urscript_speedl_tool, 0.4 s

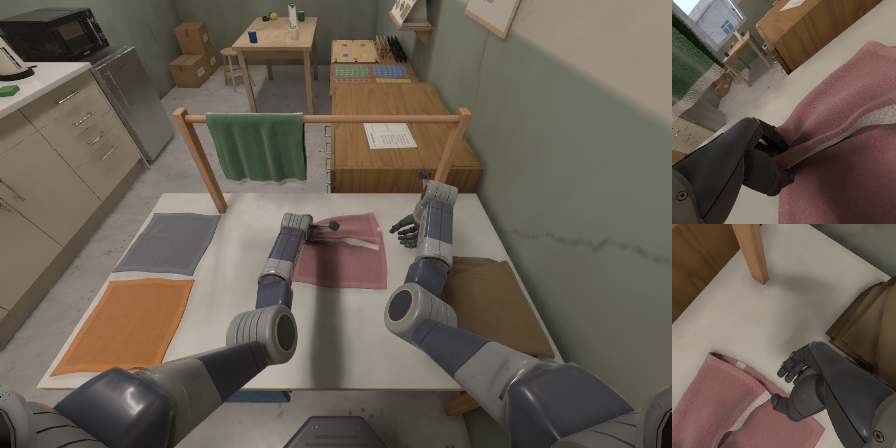R 195 643 539, -64 74 20, 76 62 17, 25, tips 15 27 124, 21 67 126, 4 67 125, -13 68 122, -27 69 109. L -95 717 574, 0 100 4, 6 4 -100, 25, tips 16 -32 123, 21 -70 125, 4 -75 125, -12 -70 122, -28 -71 109. Base. Head 0 48. Camera 1535, 0 75 67, 100 0 0

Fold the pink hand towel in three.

speedl(in_tool([-0.001, 0.000, -0.002, -0.02, 0.00, 0.00]), a=5) # right
rq_move(183) # right
set_thumb([0.000, -0.010, 0.000]) # right
set_index([0.000, 0.008, 0.000]) # right
set_middle([0.000, 0.011, -0.001]) # right
set_ring([0.001, 0.009, -0.001]) # right
set_little([0.000, 0.010, 0.000]) # right
speedl(in_tool([0.001, 0.000, -0.003, 0.00, 0.00, 0.00]), a=5) # left
rq_move(179) # left
set_thumb([0.001, 0.004, 0.002]) # left
set_index([0.000, -0.003, 0.003]) # left
set_middle([0.000, 0.000, 0.000]) # left
set_ring([0.000, 0.003, 0.000]) # left
set_little([0.000, 0.001, 0.000]) # left
set_base([0.000, 0.000, 0.000])
set_head([0.00, 0.00])
